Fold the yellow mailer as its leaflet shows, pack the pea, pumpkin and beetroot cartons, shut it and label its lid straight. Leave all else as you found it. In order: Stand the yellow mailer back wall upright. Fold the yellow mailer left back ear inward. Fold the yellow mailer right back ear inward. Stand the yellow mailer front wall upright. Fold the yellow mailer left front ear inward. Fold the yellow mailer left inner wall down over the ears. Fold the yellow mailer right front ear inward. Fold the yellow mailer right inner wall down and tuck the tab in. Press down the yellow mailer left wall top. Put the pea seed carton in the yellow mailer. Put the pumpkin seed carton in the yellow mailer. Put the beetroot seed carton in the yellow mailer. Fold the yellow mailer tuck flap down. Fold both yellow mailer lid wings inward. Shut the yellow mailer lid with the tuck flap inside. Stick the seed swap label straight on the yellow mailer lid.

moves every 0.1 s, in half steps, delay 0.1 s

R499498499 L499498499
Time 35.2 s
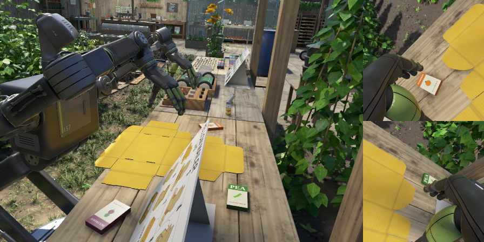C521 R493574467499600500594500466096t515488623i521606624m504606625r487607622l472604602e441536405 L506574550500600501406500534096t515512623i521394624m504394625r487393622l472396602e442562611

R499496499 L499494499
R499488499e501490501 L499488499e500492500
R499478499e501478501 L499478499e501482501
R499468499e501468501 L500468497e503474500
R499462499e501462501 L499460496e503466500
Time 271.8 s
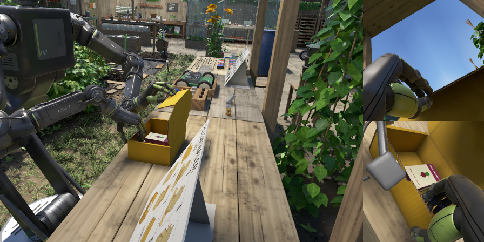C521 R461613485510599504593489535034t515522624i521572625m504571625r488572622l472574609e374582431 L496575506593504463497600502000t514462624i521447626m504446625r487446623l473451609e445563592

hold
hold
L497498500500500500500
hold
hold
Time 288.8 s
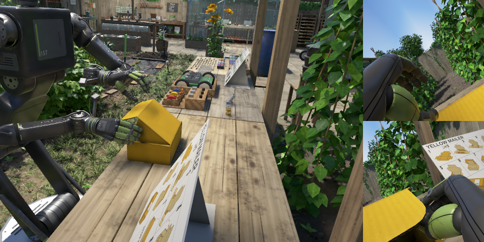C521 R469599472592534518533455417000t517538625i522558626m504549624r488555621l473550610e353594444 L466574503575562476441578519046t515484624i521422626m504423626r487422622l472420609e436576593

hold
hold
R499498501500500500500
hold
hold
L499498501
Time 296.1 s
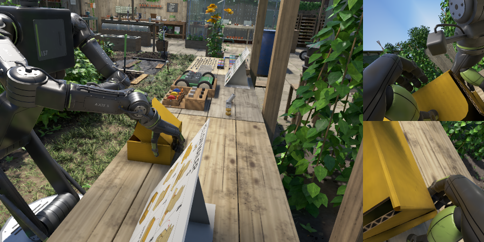C521 R494614467505600503582494557059t515510624i520584626m504584625r488584622l473585609e405549425 L471587487576563484438578513047t515485624i521422626m504423626r487422622l472420609e431581574

L503516500503500509500
L499520501502500511500t501500500
Ri501496500 L497522503502500514500
L497522503504500516500
L494520503504502516500i500501500
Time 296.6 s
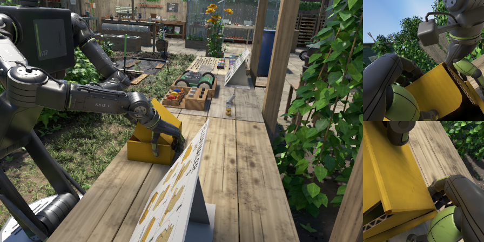C521 R494614467505600503582494557059t515510624i521584625m504584625r488584622l473585609e405548425 L471593487568572486429569515048t516484624i521422626m504422626r487422622l472420609e430581574

L494520503502502514500
L496518501502500514500t500499500
L496518501502500514500r500504500l500503500
L494518503502500514500t500492499i500503499m500502499r500505500l500505500
L494518503502500511500t500489499i500504499r500501500
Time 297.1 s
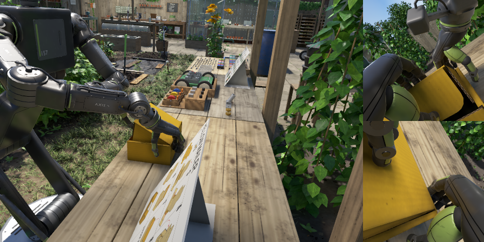C521 R494614467505600503582494557059t515510624i521584625m504584625r488584622l473585609e405548425 L470598487557581488421559517051t515487624i521422625m504422625r487424622l472423609e429582574

L496514501502500511500m500502500r500501500
Ri501496500 L497510503t500492499i500503500m500502500
Le506496500
Ri501495500 Lr501502500
hold
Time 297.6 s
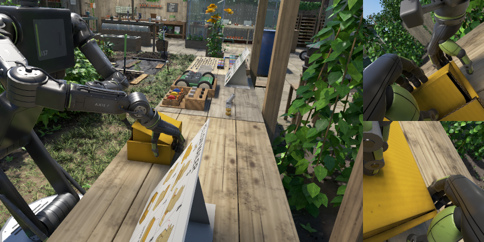C521 R494614467505600503582494557059t515510624i521584625m504584625r488584622l473585609e405549425 L469600487554584489418555517046t515483624i521423625m504422625r487425622l472425609e429582573

L497500503t500497500i500502500m500501500
Ri500495501 L486500508500500500500t500498500i500501500
L474500513500500497500t500499500
L468500516i500501500
Ri500502500 L470502518501500504500t500497500i500502500m500502500r499501499
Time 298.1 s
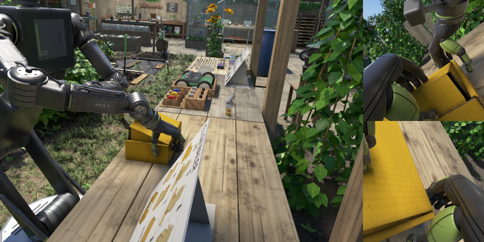C521 R494614467504600503582495557057t515510624i521579626m504584625r488584622l473585609e405549425 L466600489555583489419556517047t515484624i521422625m504422625r488425622l472425609e428583574

Ri500504499 L478510521502500514500t501496500
L487516524504500521500t501496500i500503500m500503500l500501500
L494512517502500517500t500498500i500502500m500502500
L497506508t499501500
Lt499503500i500499500m500501500r501497500l500494500
